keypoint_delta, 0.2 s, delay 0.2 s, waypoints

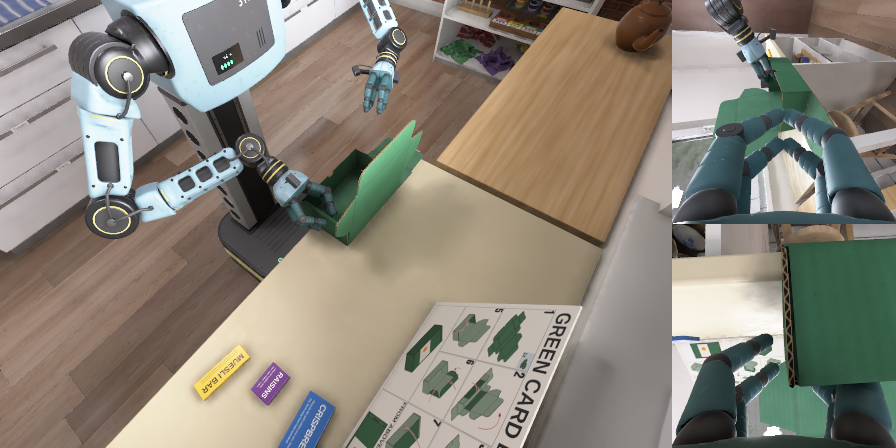R -60 639 411, 70 50 -52, 62 -5 78, 28, tips 18 -19 130, 19 26 130, -19 21 129, -19 -13 129. L 72 603 745, -29 25 -92, 11 97 23, 0, tips 18 6 131, 19 -7 130, -19 -7 130, -19 6 130. Base. Camera 1443, -4 85 53, 100 5 0

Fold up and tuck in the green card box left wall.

R500500500497500495503499503t501494501i500499500m500503502r500488502 L500502500500496500500496500t500498499i500503498m500503499r500496499 B500500500
